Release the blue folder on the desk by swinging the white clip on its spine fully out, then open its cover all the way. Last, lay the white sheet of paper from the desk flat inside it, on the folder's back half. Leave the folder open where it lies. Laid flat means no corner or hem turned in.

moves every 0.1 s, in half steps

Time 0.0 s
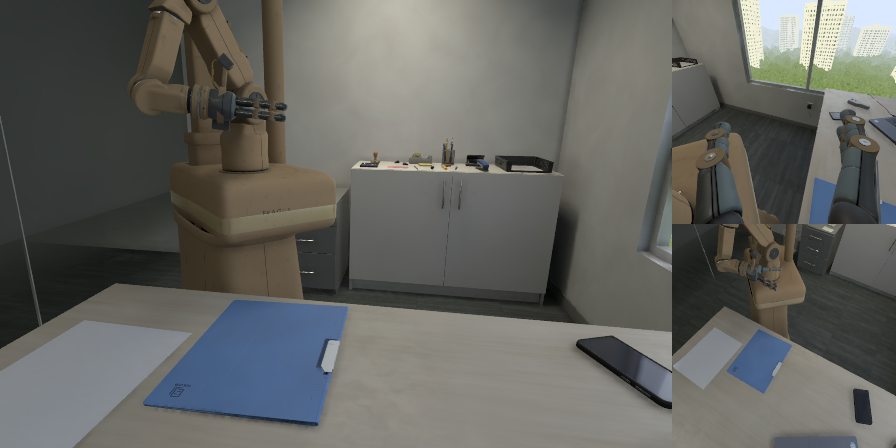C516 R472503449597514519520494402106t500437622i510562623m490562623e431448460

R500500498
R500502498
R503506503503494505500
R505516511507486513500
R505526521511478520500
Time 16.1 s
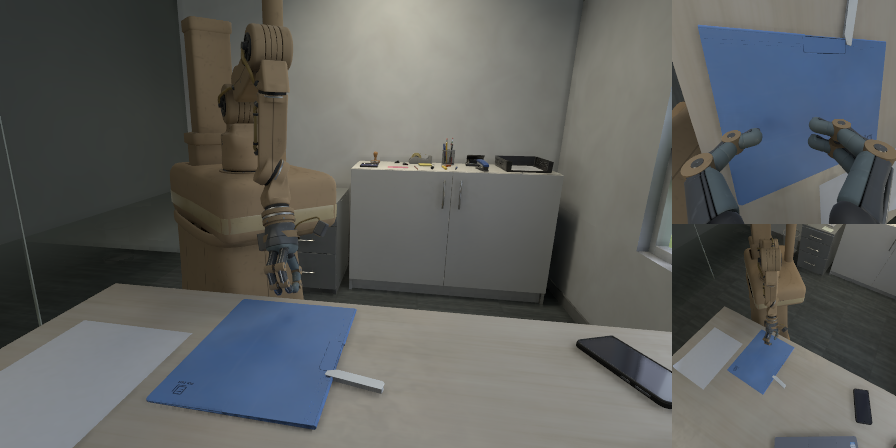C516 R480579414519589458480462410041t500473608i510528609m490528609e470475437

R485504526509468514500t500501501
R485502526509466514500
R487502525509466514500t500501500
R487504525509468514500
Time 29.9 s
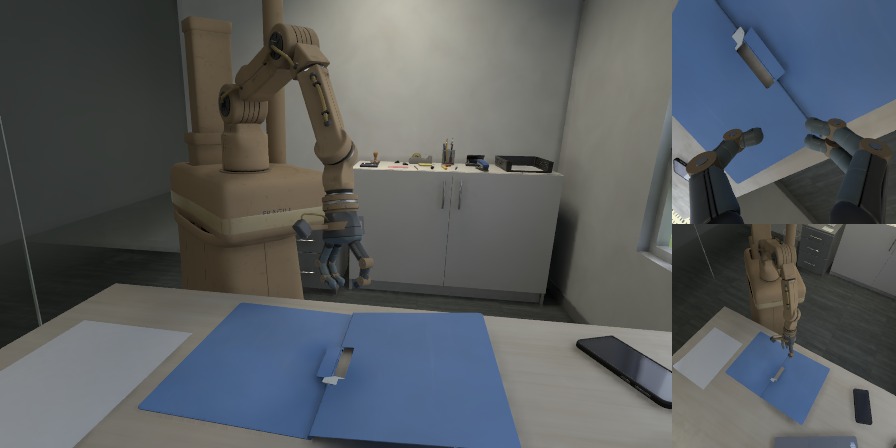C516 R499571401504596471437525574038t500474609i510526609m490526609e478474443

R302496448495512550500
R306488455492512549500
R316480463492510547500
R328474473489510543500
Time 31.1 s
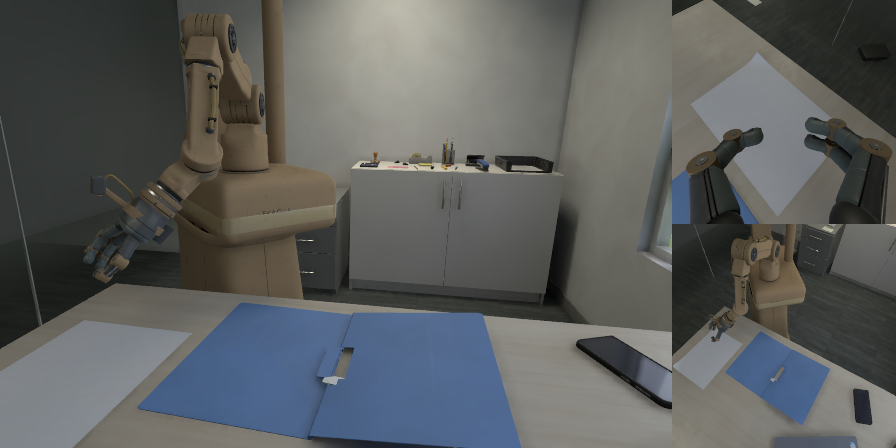C516 R412558386439568459441496581038t500474609i510526609m490526609e447472433

hold
R500502500500500502500
hold
hold
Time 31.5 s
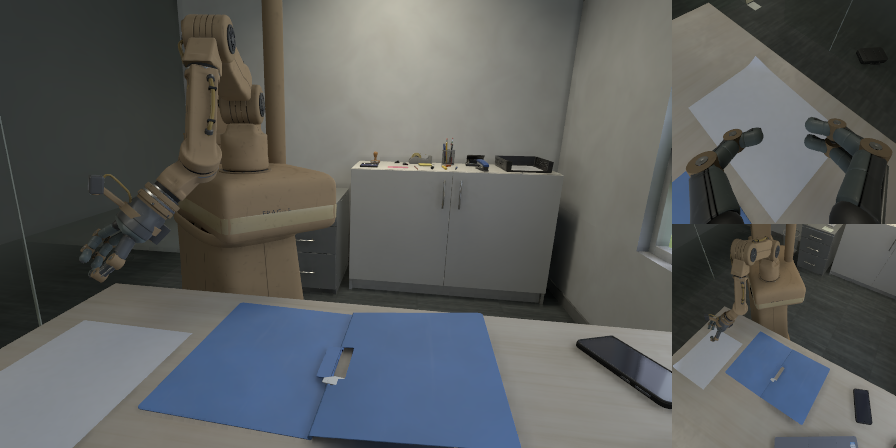C516 R411558386438567459442495581038t500474609i510526609m490526609e447473433

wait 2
Rt500496503i500505503m500505503
Rt500477510i500524510m500524510
Rt500451504i500550504m500550504
Rt500444492i500559490m500559490
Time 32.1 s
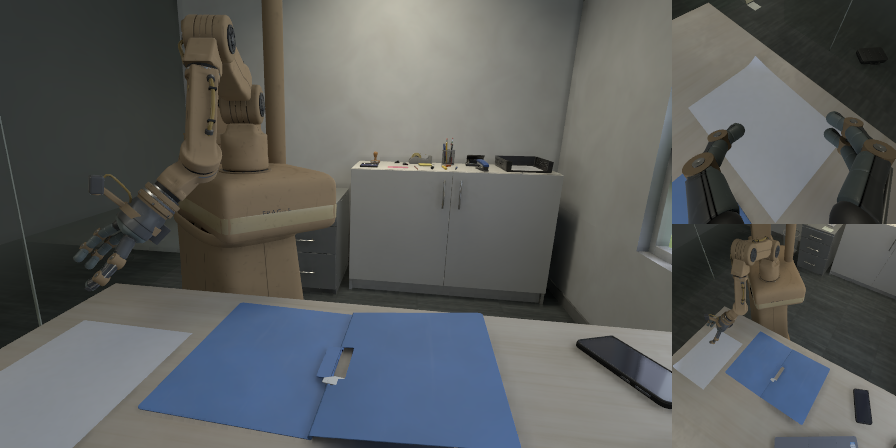C516 R411558386438567459442495581102t500442619i510558619m490558619e447473433

Rt500454482
hold
Ri500510491m500510491
Rt500496496
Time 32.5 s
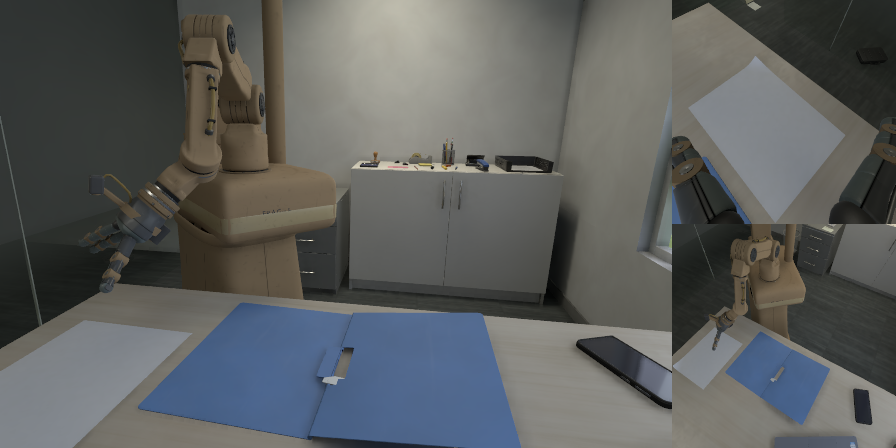C516 R411558386438567459442495581106t500408601i510591603m490591603e447473433

Rt500499499i500501500m500499500
R500512498t500507506i500489509m500490508
R500530498t500512510i500487510m500488509
R502544498i500495504m500492505
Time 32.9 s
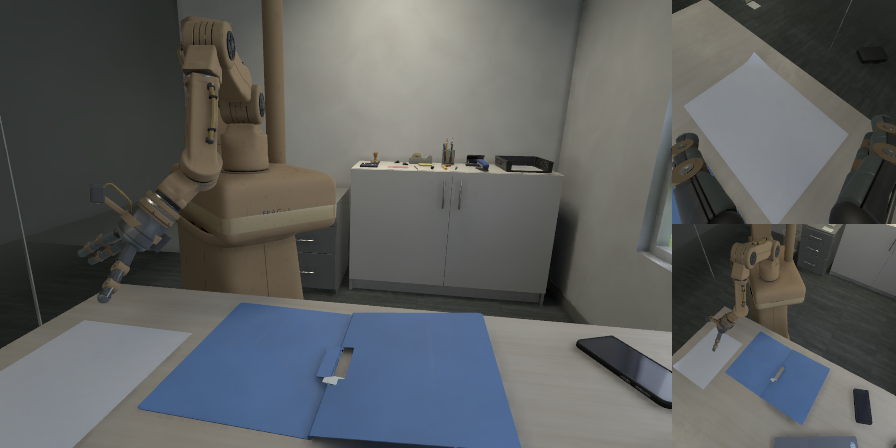C516 R411562386438567459442495581106t500415608i510582610m490582612e447475432

R502552500t500502502i500496503m500496501
R500558500t500499500m500500499
R500558500t500499499i500497502m500500499
R502556500m500500501
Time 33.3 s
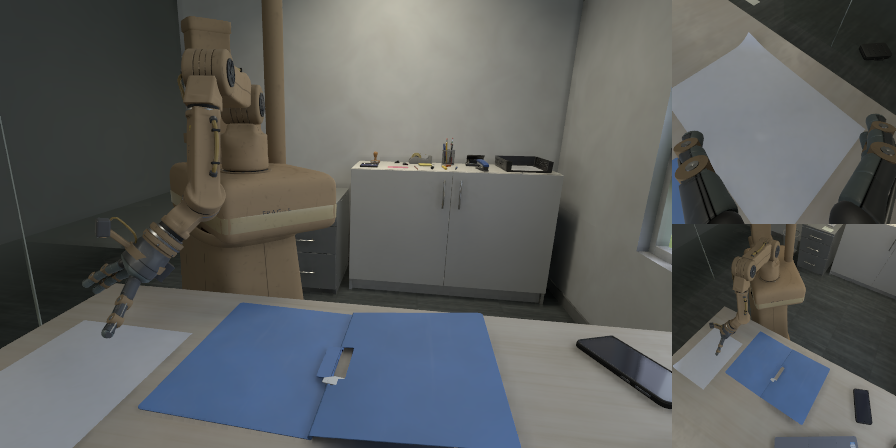C516 R411575386438567459442495581106t500416609i510580612m490580612e447486429

R502556498m500500501
R500552498i500502499
R500544500t500503502i500499500m500497501
R500534500t500502502i500499500m500499500
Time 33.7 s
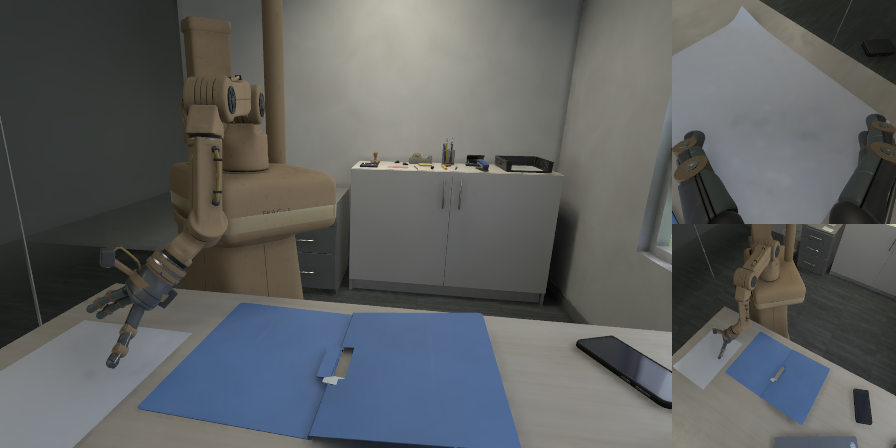C516 R411586386438567459442495581106t500418609i510580612m490579613e447497427

R500526500t500502502m500501499
R500514500m500502499
Ri500501500
hold
hold
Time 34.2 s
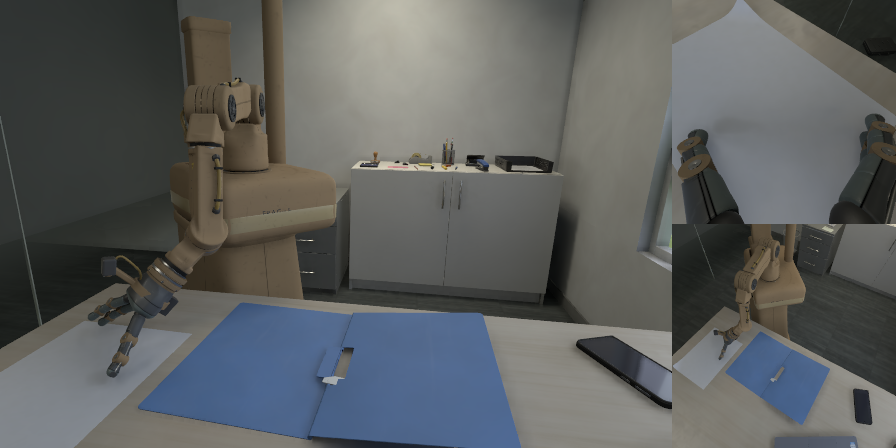C516 R411588386438567459442495581106t500419611i510580612m490580612e447501428

R502508500
R502512500
R500512498
R500512500
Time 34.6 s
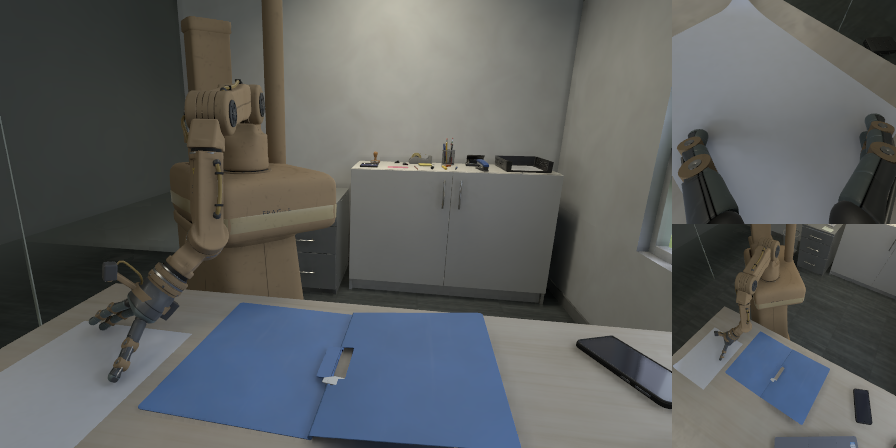C516 R412591386438567459442495581106t500419611i510580612m490580612e447503428

hold
Rt500501501i500501499m500501499
R500504498t500505503i500498501m500498501
Rt500509506i500495503m500495503
Rt500510507i500494504m500493505
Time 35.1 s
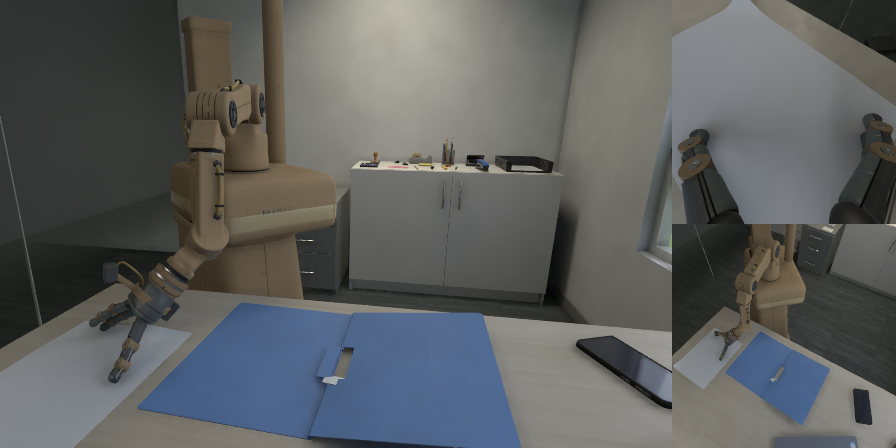C516 R412591386438567459441496581106t500421612i510578614m490580612e447503428

R500502500t500511507i500494504m500492505
R500502502t500511506i500494503m500491505
R500502502502498502500t500512506i500493503m500490505
R500502502t500509505i500496502m500493504
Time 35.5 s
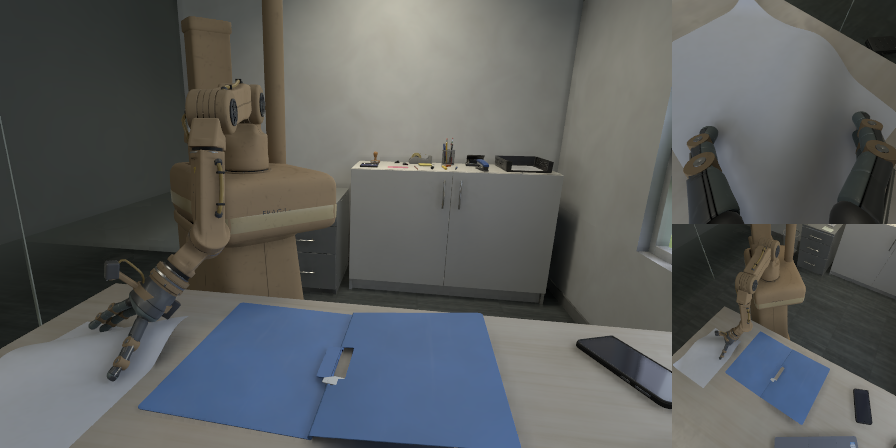C516 R412590386438567458441496581106t500427616i510570617m490574615e447502428

R504504507502502502500
R509506514502508500500t500505503
R520506526502512500500t500503502i500501500m500498501
R529506537502516502500t500502501i500502499m500499501
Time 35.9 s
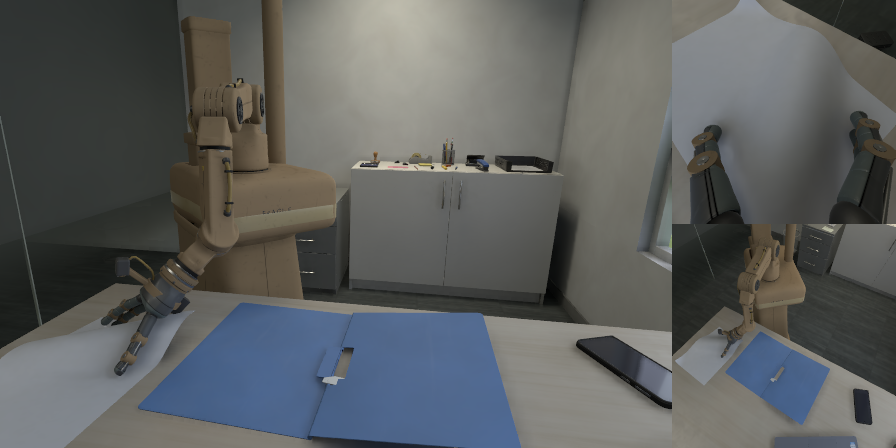C516 R415590391436567462447497584106t500429617i510570618m490573616e450501428

R535508537502516502500t500501501
R540508534502512502500t500500501i500502499m500500501
R542506532504510499500t500500501i500502499
R541506530504508499500i500501500
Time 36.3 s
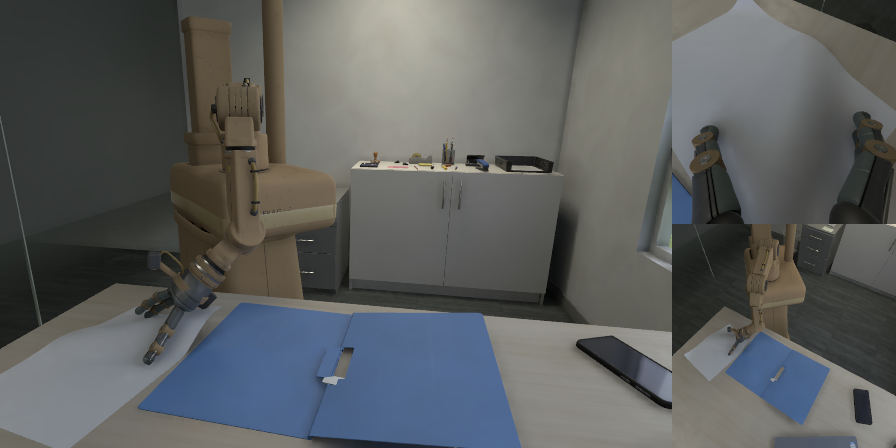C516 R424590398433567469455496589106t500427617i510572617m490575616e458501429

R543506529t500503501i500500501m500496502
R543506527502504500500i500498501
R535506521t500504502i500498501
R525506513t500503502
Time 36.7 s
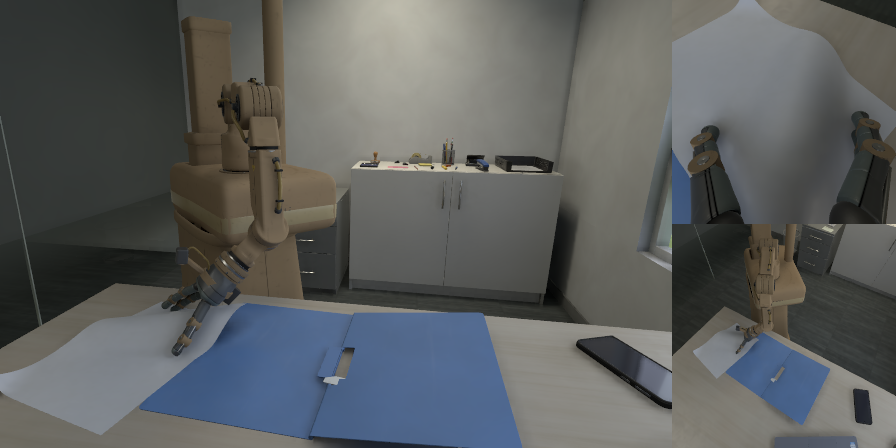C516 R432590404432567470457496590106t500427617i510571618m490574616e466500431

R513504501500502498500t500500501i500502499m500499501
R503502493495504497500t500495496i500506496m500503498
R503502495495494497500t500492494i500508495m500505497
R510504500498484498500t500493494i500507495m500504497
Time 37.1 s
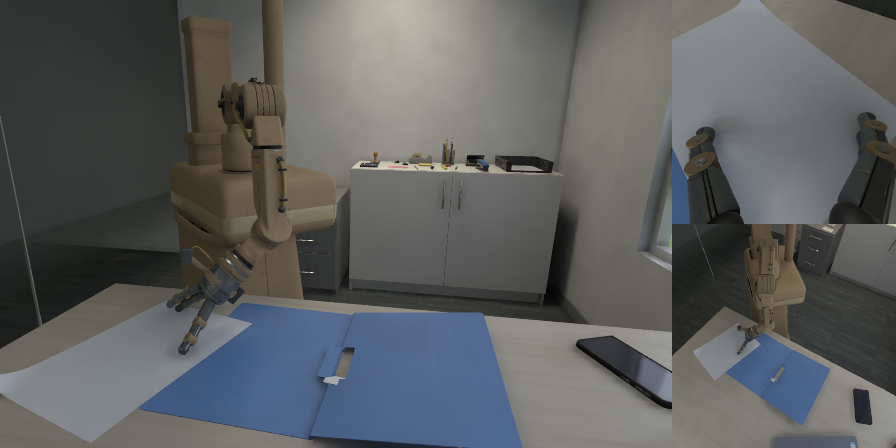C516 R434590403434567467455499589106t500423614i510576615m490579613e468500431

R511504502500484500500
R507504503502486502500m500501499
R504504501502492502500t500499499
R502504500502496502500m500499500
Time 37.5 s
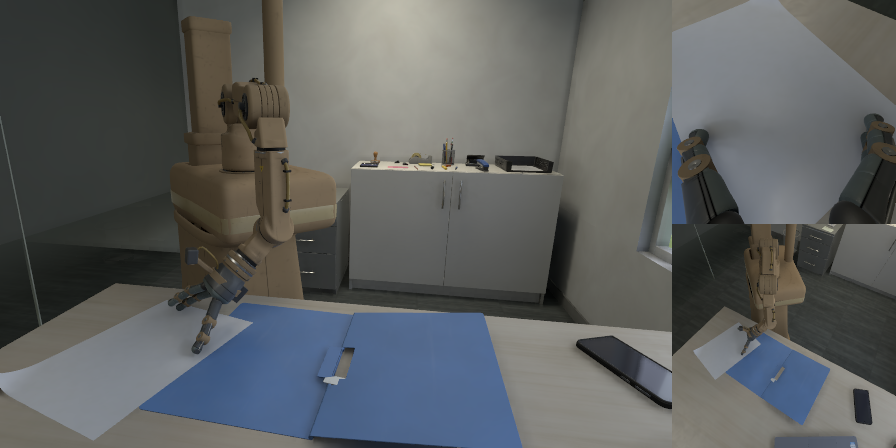C516 R436591404436567463448497585106t500420611i510579612m490581611e469500432

hold
Rm500499500
hold
hold
R516502498502498500500t500501501
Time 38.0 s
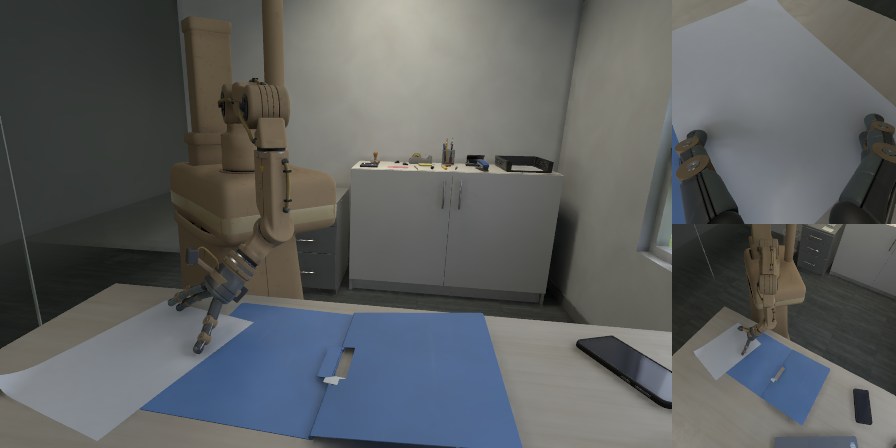C516 R436591404436567463447496585106t500419610i510579612m490580612e469500432

R533502499502496498500
R545502500503492495500
R554502502505490493500
R557502506505488493500t500501502
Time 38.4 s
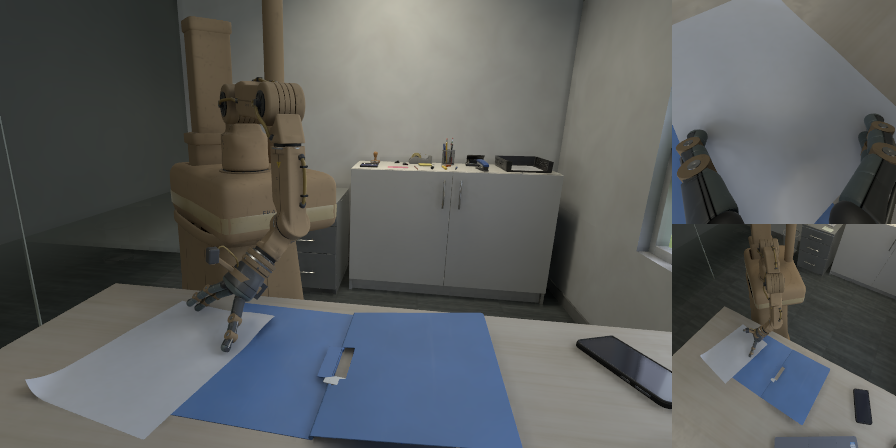C516 R447591405441570460442497581106t500419610i510580612m490579612e475499435

R557502508505486493500
R557502510506486490500
R555502508508488492500t500494494i500499500m500500501
R546502506507490496500t500496496i500496502m500497502
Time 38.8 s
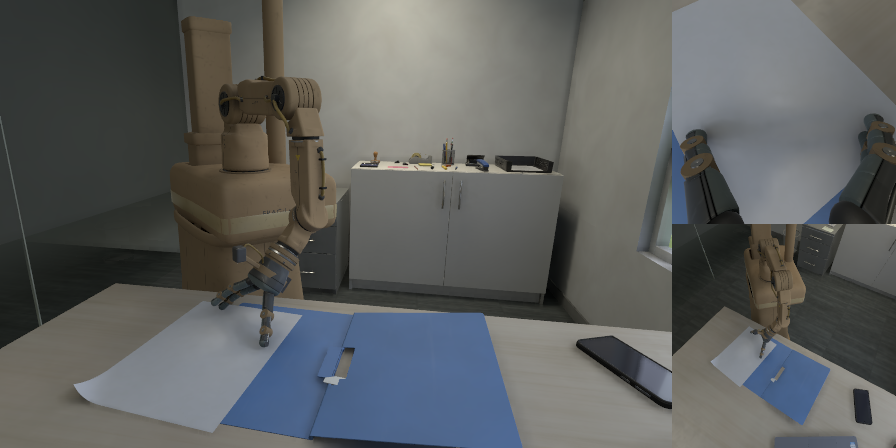C516 R459591407448575458434496575106t500417609i510579612m490579612e481496439

R535500502508492498500t500500499i500494504m500494504
R525498501506496499500t500505503i500492505m500491505
R522500499503496497500t500506504m500492505
R522502499501496496500t500507504i500493504m500492504
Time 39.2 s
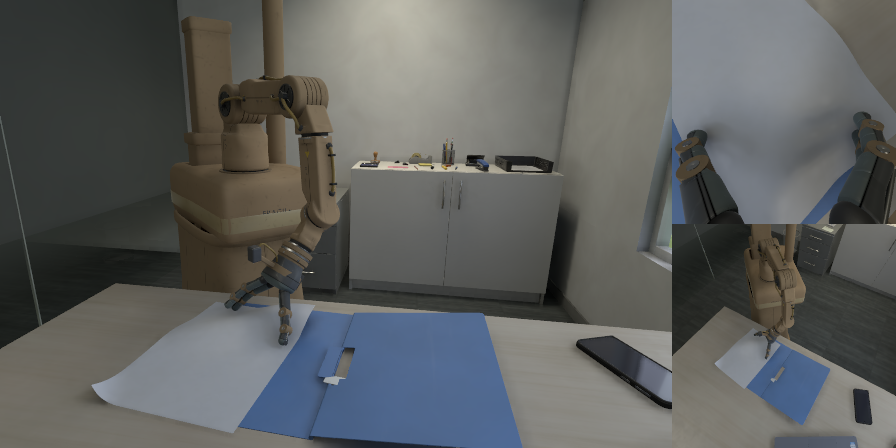C516 R465590408451577459431494572106t500419611i510571617m490574616e484495441

R522502499t500501500i500499501m500497502
R528504496499498496500t500497498i500503499m500499501
R533506493
R535504492
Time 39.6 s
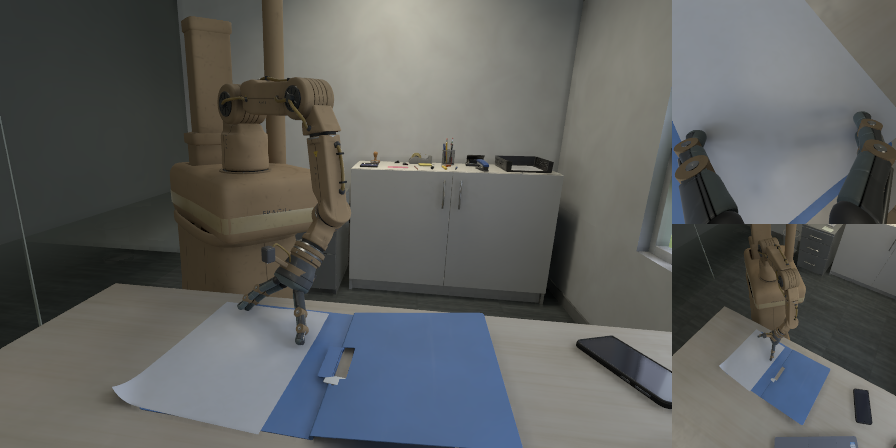C516 R472591408452577458430495571106t500418609i510573617m490577614e487496443

R533502491500500498500
R519502494
Rt500502502i500507496m500503498
Ri500507495m500504497
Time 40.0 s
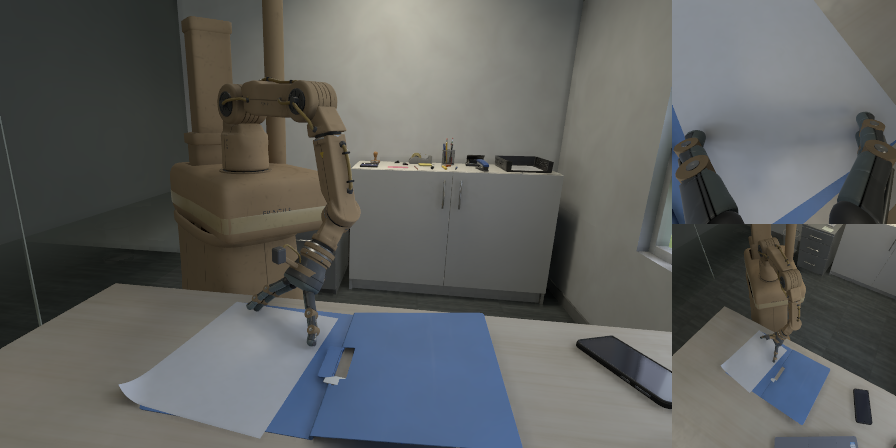C516 R476591407453578458430495571106t500418610i510576615m490578614e488497444

Rm500504497
Ri500502498m500503497
R500502498
R504502499500496500500t500501501m500499500
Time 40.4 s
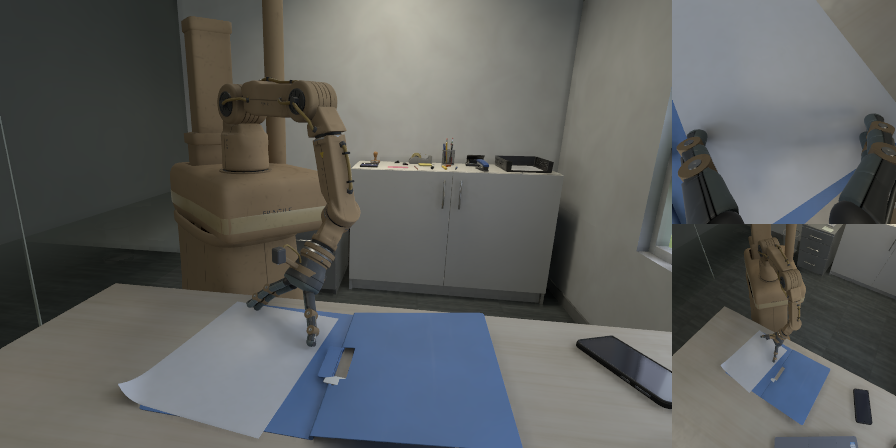C516 R476591407453578458430496571106t500419610i510580612m490580612e488497444

R508500500500492500500
R513500503500486500500t500502501
R518502506500484500500m500501500
R517502504500488500500
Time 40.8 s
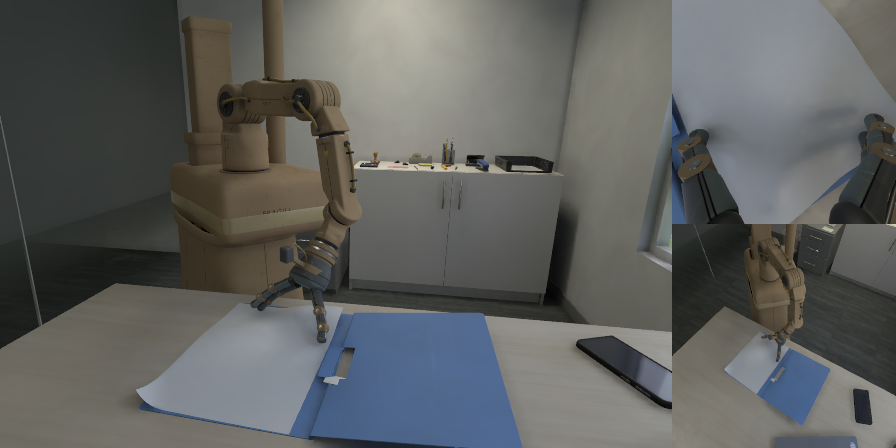C516 R479591408458578453423496564106t500420611i510580612m490580612e490496446

R512502499m500501500
R505502497
hold
hold
Rm500498501
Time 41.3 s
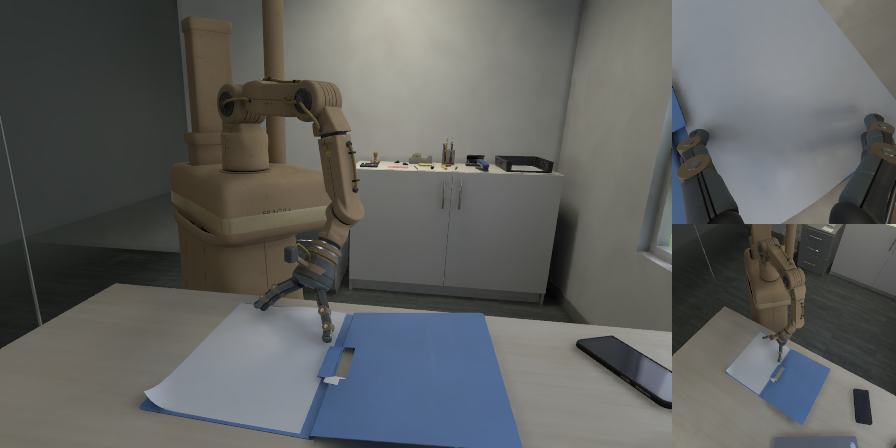C516 R481591408458578452422496562106t500420611i510580612m490581611e490497447

R500500498t500500501
R500494498t500499500
R498486498t500497498i500503498m500502499
R498472498t500497497m500503498
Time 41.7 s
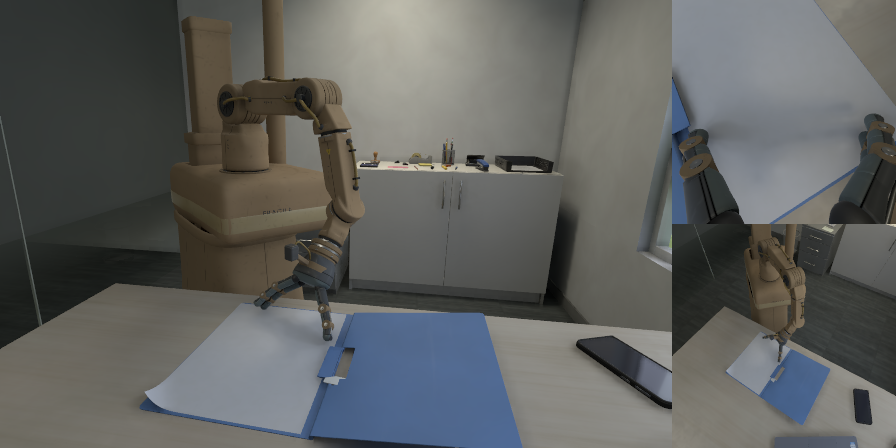C516 R481589408458578453422496562106t500419611i510580612m490580612e490495447

R498458500t500498498
R497442505t500495495i500506496m500506496
R494430511t500497498i500503498m500503498
R490428519t500493494i500507494m500507494
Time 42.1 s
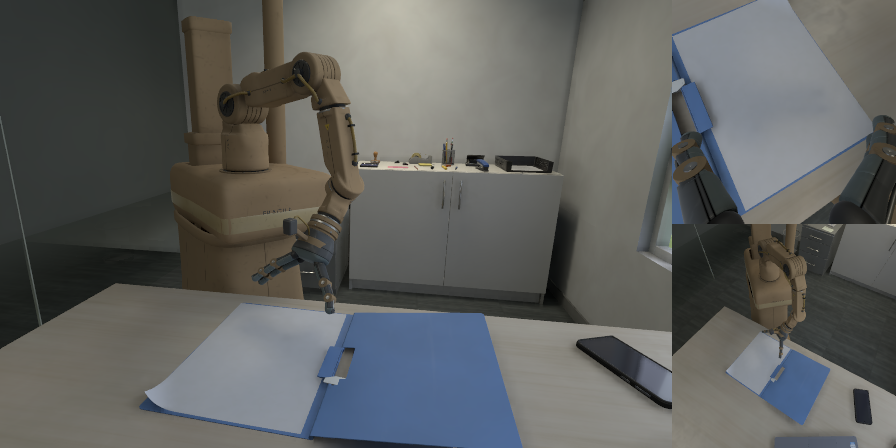C516 R480577409459578453422496562106t500415607i510586608m490586608e489483448

R487432525t500497497i500503498m500502498
R487440525t500494494i500506494m500506494
R489448523t500497497i500503497m500504496
R490456519t500496496i500503496m500507493
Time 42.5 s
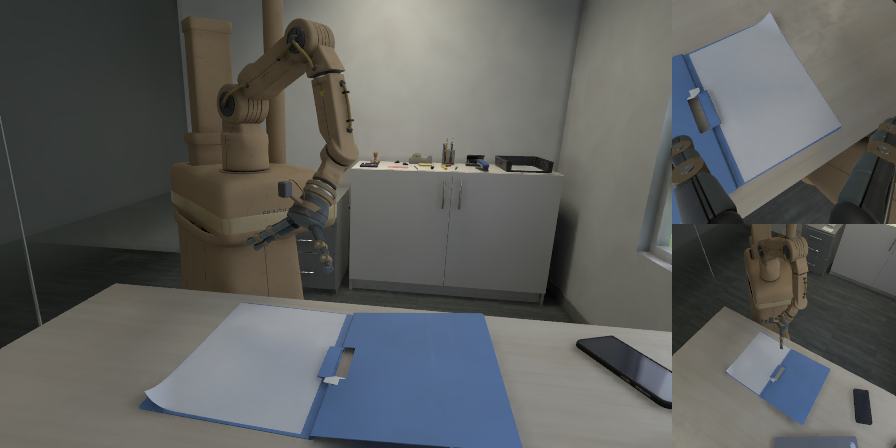C516 R478563415459578453422497562106t500409602i510590605m490587607e486469454

R491466514
R493482508
Rm500501499
hold
